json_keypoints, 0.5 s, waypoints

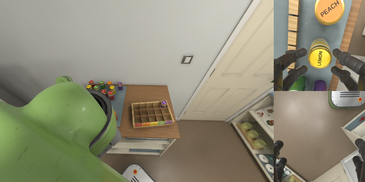R 379 -369 1065, 0 0 -100, 0 100 0, 126, tips 18 -74 147, 18 74 147, -18 74 147, -18 -74 147. L 135 747 970, 0 0 -100, -73 68 0, 45, tips 19 31 147, 18 -30 147, -18 -31 146, -18 31 146. Base. Head 42 47. Camera 91 55 1667, 51 45 -73, 67 -74 0
{"right": {"points": [379.0, -369.4, 1185.5, 378.8, -442.4, 1065.5, 378.8, -296.3, 1065.5], "thumb": [18.5, -73.8, 146.7], "index": [18.4, 73.6, 146.7], "middle": [-18.4, 73.6, 146.7], "ring": [-18.4, -73.6, 146.7]}, "left": {"points": [135.2, 746.8, 1090.4, 111.5, 769.4, 970.4, 159.3, 724.8, 970.3], "thumb": [18.9, 30.9, 146.8], "index": [18.4, -30.5, 146.7], "middle": [-18.4, -30.5, 146.5], "ring": [-18.4, 31.1, 146.2]}, "base": [0.0, 0.0, 0.000], "head": [0.733, 0.822]}

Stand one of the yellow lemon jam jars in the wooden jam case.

{"right": {"points": [378.9, -369.1, 1185.6, 378.8, -442.0, 1065.5, 378.8, -295.9, 1065.6]}, "left": {"points": [135.3, 747.4, 1073.6, 115.5, 766.4, 953.7, 155.2, 729.4, 953.5], "thumb": [18.9, 26.3, 146.8], "index": [18.4, -24.9, 146.7], "middle": [-18.4, -20.9, 146.4], "ring": [-18.4, 23.3, 146.2]}, "base": [-0.1, 0.1, 0.000], "head": [0.730, 0.821]}
